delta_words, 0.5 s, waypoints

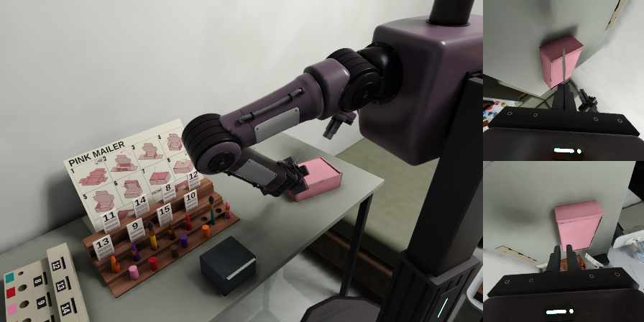R 331 660 1178, -48 82 -32, 43 -9 -90, 11. L 180 667 922, 30 55 78, -39 -67 63, 0. Base. Camera 1606, -1 55 84, 100 1 0

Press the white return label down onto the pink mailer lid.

R tipaway 0 L right 70 down 10 away 100 tipaway 8 cw 3 tipleft 5 open 3 B500500500
